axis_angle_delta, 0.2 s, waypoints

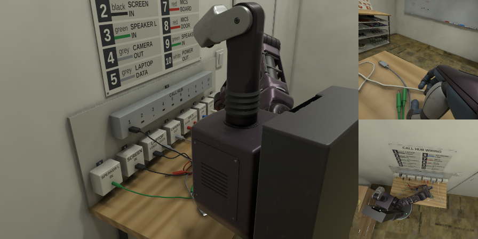R 348 -492 913, 20 -44 -88, -92 -40 -2, 14, tips 14 21 90, 14 57 91, 5 37 62, -8 34 56, -18 33 50. Base. Camera -235 408 1422, 69 -60 -40, -67 -74 -5

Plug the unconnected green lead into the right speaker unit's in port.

position: 0.2 0.6 -0.8; rotation: -0.69 0.42 0.59 0.9; gripper: 1.4; thumb: 0.0 0.0 0.0; index: 0.0 0.0 0.0; middle: 0.0 0.0 0.0; ring: 0.0 0.0 0.0; little: 0.0 0.1 -0.1
base: 0.0 0.0 0.0
